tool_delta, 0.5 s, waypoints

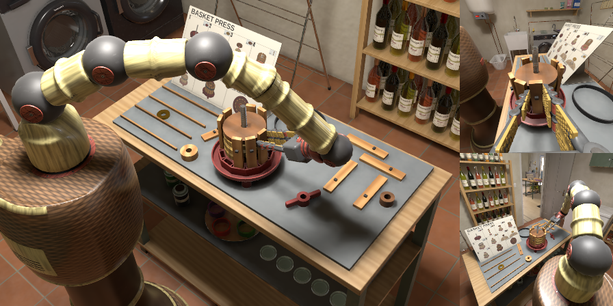R 30 1129 1171, -60 46 65, 73 0 68, 29. Base. Camera 1315, -5 71 71, 100 7 0

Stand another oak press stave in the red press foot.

R494501503500500500491 B500500500
